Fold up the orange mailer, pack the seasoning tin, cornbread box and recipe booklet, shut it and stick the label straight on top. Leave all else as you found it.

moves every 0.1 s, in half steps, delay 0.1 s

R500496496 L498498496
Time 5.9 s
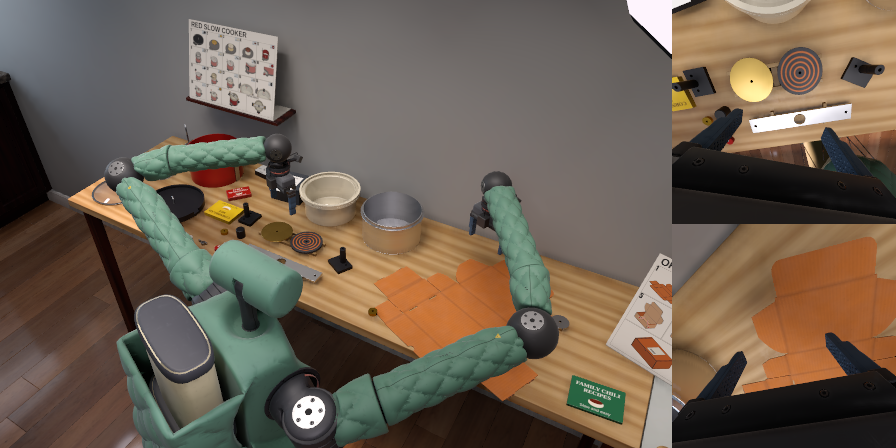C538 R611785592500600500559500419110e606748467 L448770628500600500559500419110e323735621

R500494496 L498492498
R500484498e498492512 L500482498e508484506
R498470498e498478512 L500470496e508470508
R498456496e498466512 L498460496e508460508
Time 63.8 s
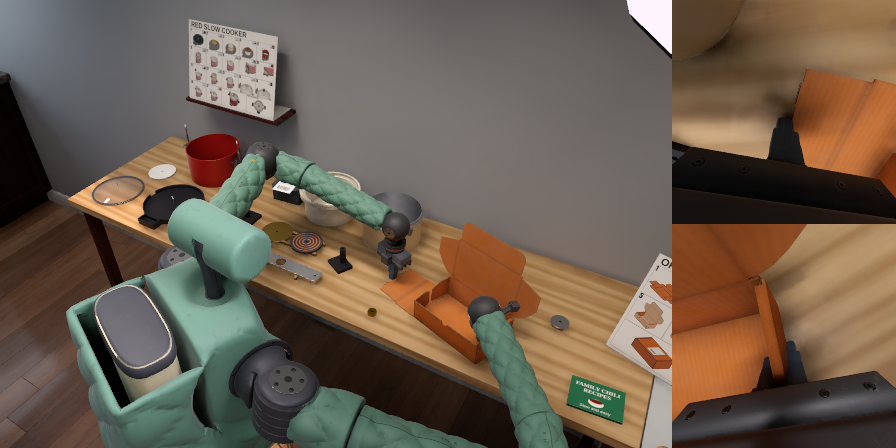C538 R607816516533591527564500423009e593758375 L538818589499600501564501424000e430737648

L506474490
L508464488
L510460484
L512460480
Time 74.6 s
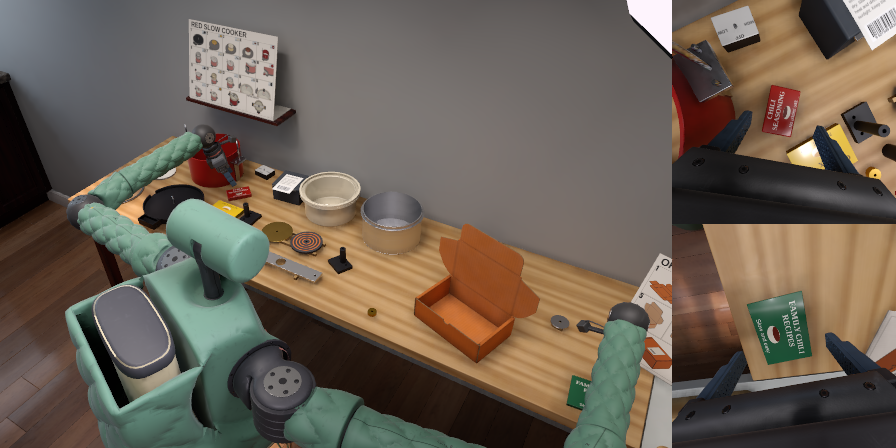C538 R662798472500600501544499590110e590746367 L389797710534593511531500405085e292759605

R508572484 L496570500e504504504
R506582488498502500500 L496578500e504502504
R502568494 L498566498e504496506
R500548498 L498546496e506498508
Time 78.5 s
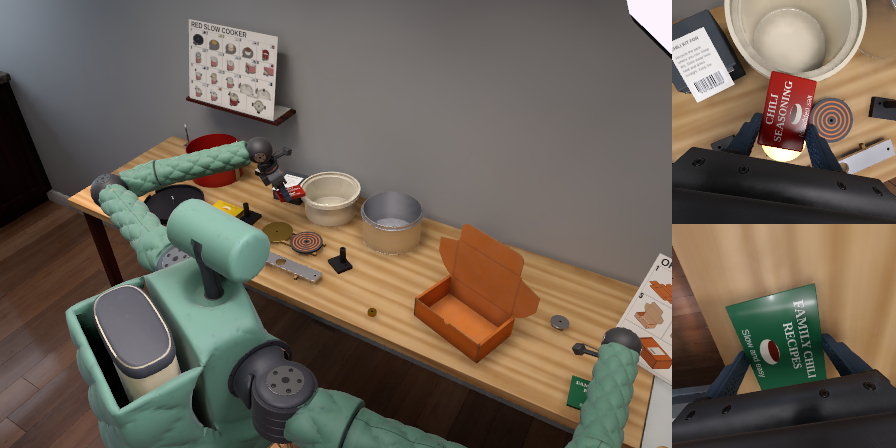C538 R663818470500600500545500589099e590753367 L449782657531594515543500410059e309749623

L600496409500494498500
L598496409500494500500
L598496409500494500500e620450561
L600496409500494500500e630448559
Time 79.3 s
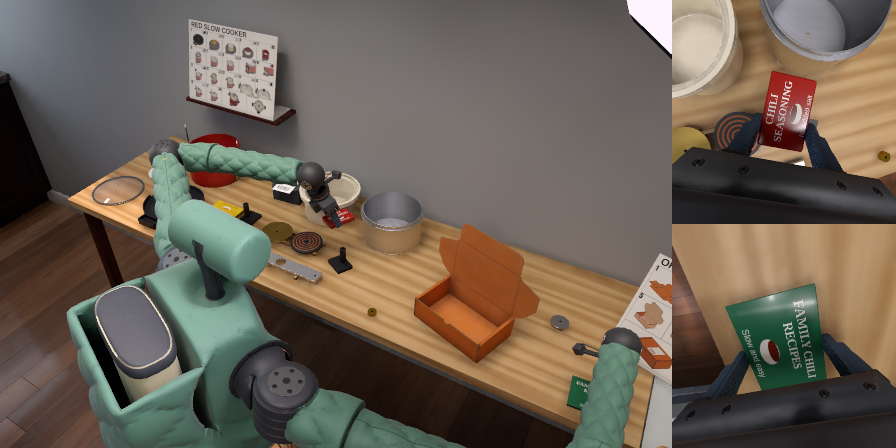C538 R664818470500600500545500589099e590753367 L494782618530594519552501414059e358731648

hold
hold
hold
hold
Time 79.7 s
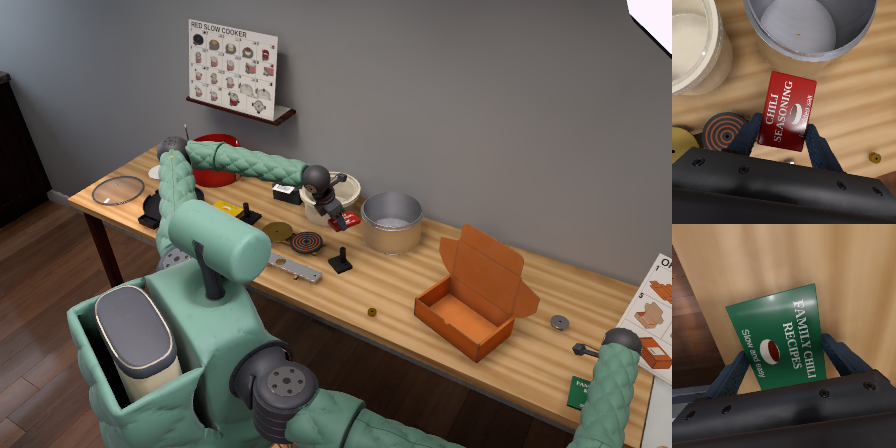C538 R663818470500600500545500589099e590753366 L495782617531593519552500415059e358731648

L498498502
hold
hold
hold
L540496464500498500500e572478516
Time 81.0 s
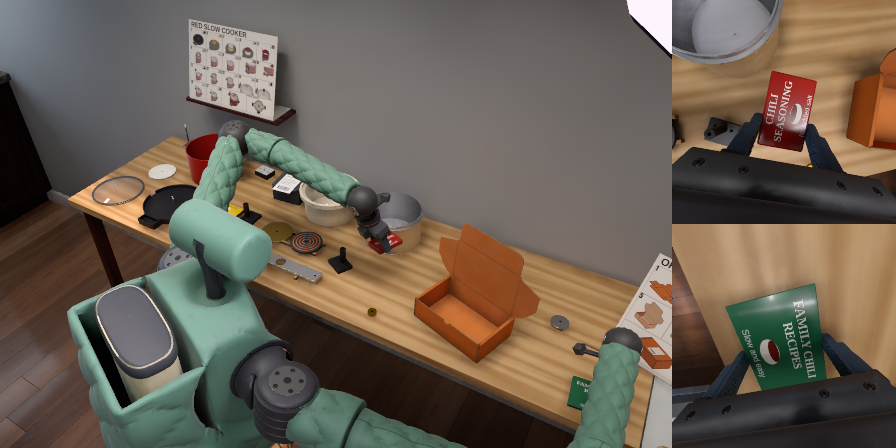C538 R664818470500600500545500589099e590752366 L533782584528594521559500420059e422716648

L596498412500496498500e648494455
L594500414500494498500e642496447
L594504412e636498441
L592508412500496498500e632506435
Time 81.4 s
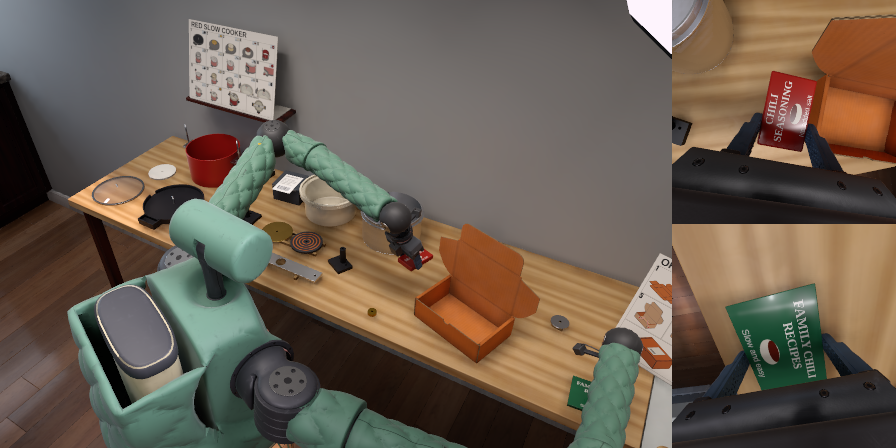C538 R664818470500600500545500589099e590752366 L555783565527593523563501422059e452713637

L586514414e622512433
L568536432500498498500
L548562450
L526594474e554564476
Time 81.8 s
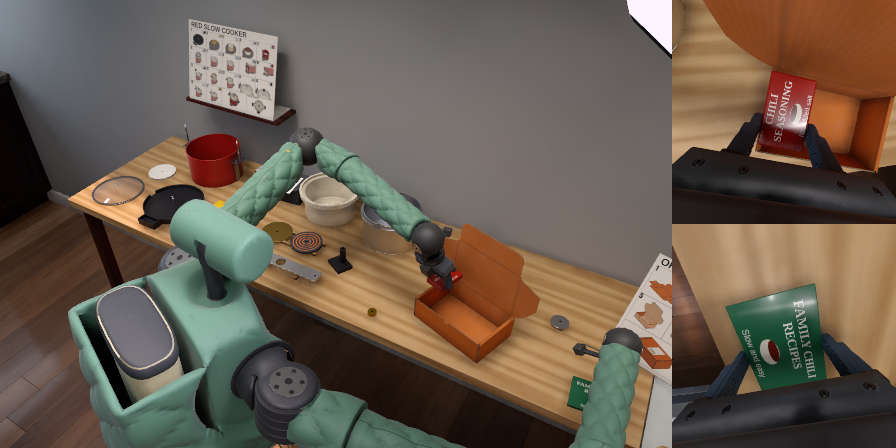C538 R664818470500600500545500589099e590752366 L571787549527593523564501423059e469715627

L506610494e534566488
L498600502
L496570502
L494544502
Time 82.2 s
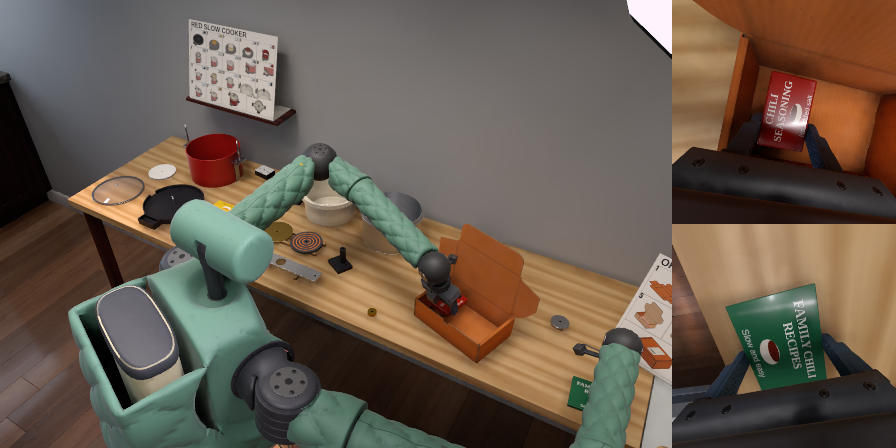C538 R664818470500600500545500589099e590752366 L575811546527593523564500423059e477729624

L496524500500500500511
L496508500
L498500500
hold
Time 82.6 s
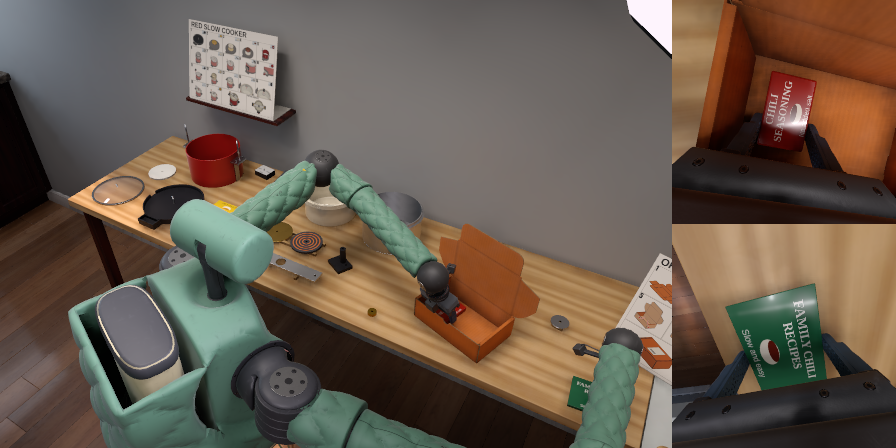C538 R664818470500600500545500589099e590752366 L575816546527593523564500423060e478731624

hold
hold
L498476500
L498448500e500478498
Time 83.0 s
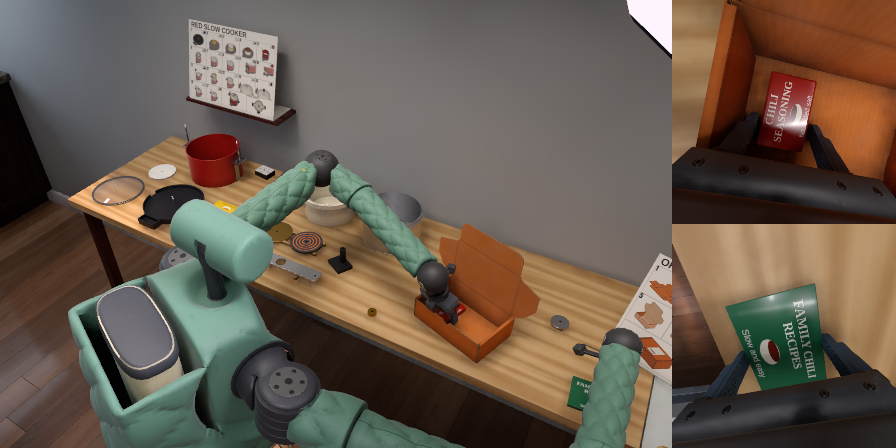C538 R664818470500600500545500589099e590752366 L575816546527593523564500423070e478731624

L496410500e496454496
L490384502500500500540e488442498
L474386516500502502500e470444510
L456406534500504502500
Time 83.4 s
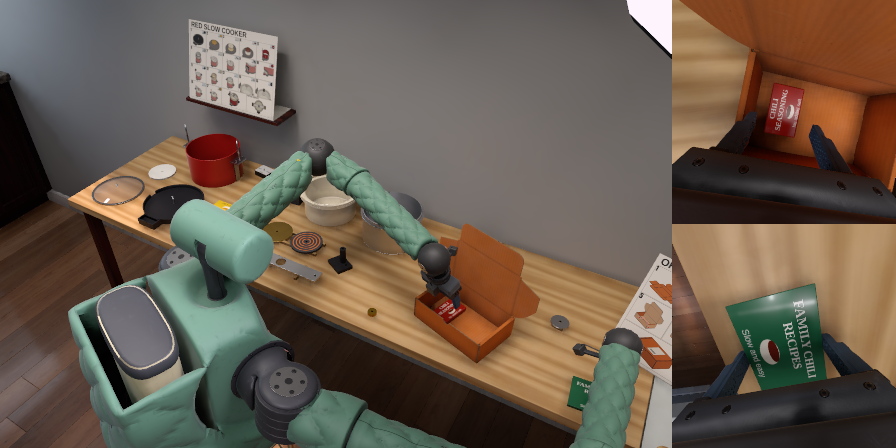C538 R664818470500600500545500589099e590752366 L574796546528593523564500423085e475721624

L432434562500510504500
L414462582500514506500e402490557
L402480593502514508500
L394486589502516508500
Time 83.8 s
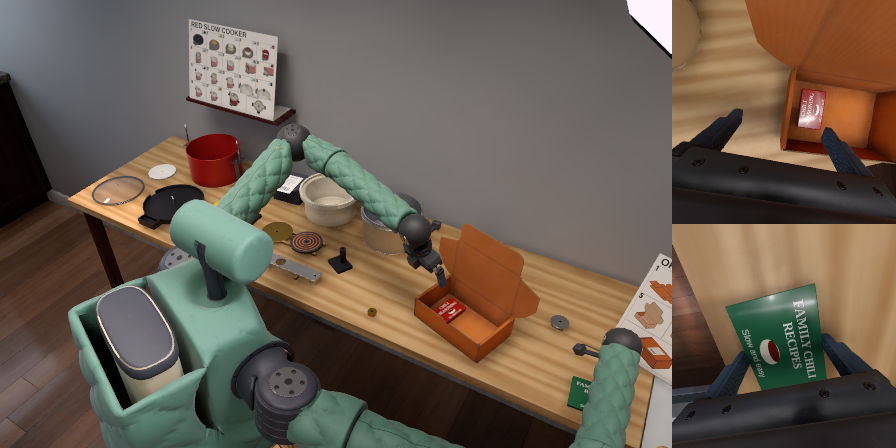C538 R664818470500600500545500589099e590752366 L558784560526594521558502418110e457714634

L392492583502518510500e382512551
L388496581502518510500e376512545
L388498577500518510500e372518539
L384500579500520510500e360524535
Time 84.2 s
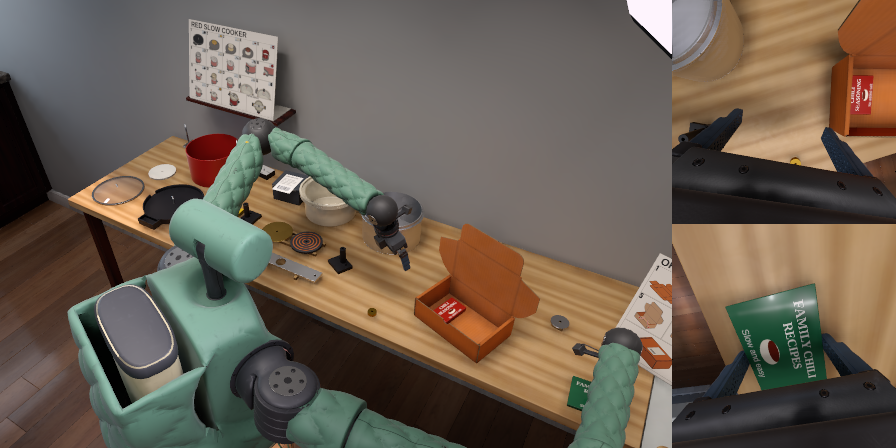C538 R664818470500600500545500589099e590752366 L535783578523595519546507411110e429715645

L384500579500520510500e360524525
L386500579500520510500e362528515
L384500581500520510500e354534509
L386500577500520508500e362534497
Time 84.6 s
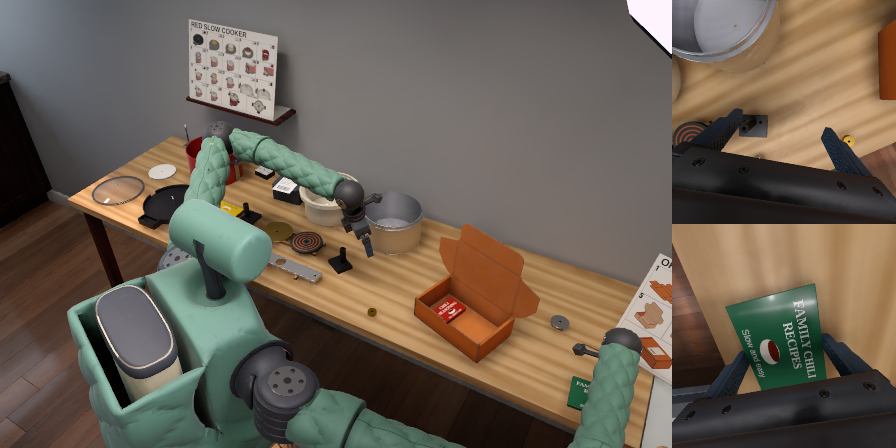C538 R664818470500600500545500589099e590752366 L511783595520597516531509405110e396719651

L386498579500520508500e358534489
L384498579500520508500
L382500579500520510500
L384500579500520510500
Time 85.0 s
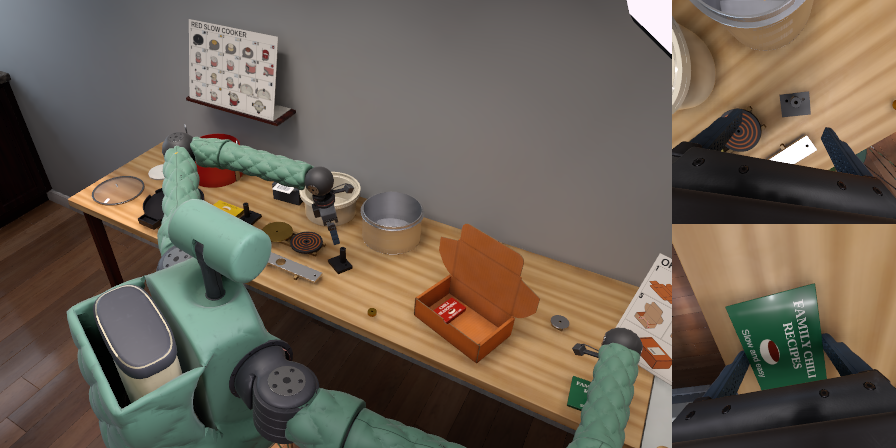C538 R664818470500600500545500589099e590752366 L486783611517598513516510402110e362728648

L384500581500520508500
L386500579500520508500
L384500579500520508500
L386498579500520508500
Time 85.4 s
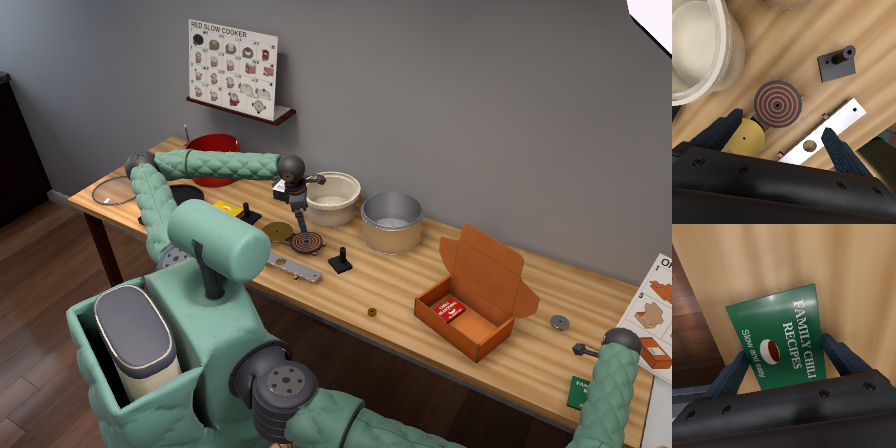C538 R663818470500600500545500589099e590753367 L459784630512599510498510401110e327741635

L384498579500520508500
L386498577498520508500e424540444
L388498577498520508500e436538448
L390498577498520506500e444536450
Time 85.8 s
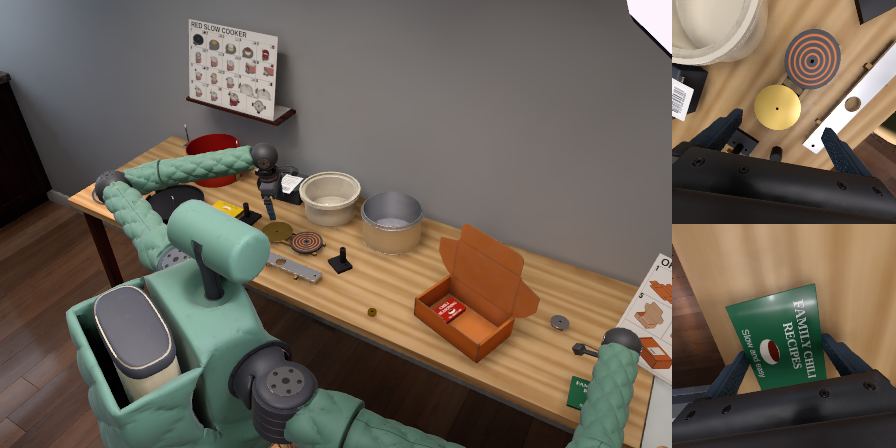C538 R663818470500600500545500589099e590753367 L434784647509599506482508402110e307751621

L388498577498520506500e450528452
R500498498 L384498579500520506500e456524454
L388496579500520508500e464522462
L386500579498520508500e472516468
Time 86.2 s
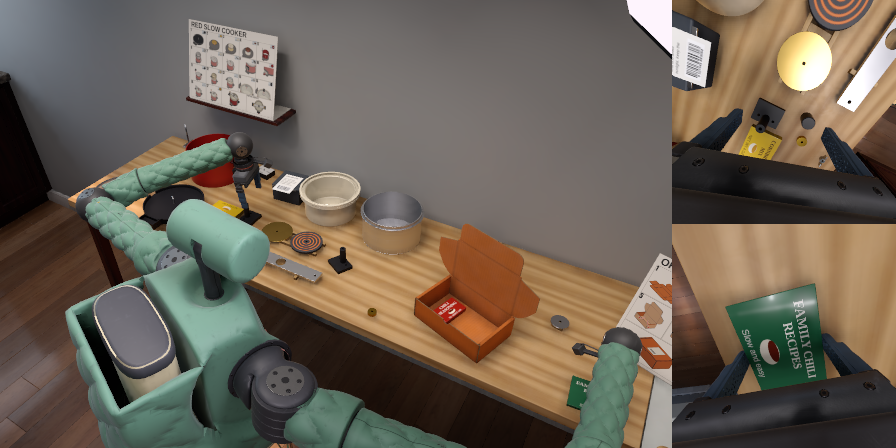C538 R663818470500600500545500589099e590753367 L409784664505600504466505406110e295758609

L392512575498520506500e480512474
L398528569498520506500e478508474
L414556558498520506500e484506480
L432576546498518506500e488500486
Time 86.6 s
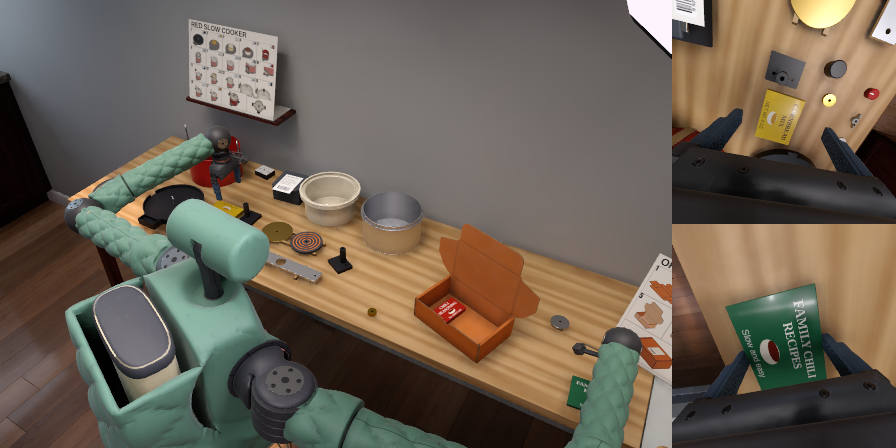C538 R663818470500600500545500589099e590753367 L390789677503600500454502411110e290760603

L464554526500512504500e496496496
L488518508
L502496498
hold
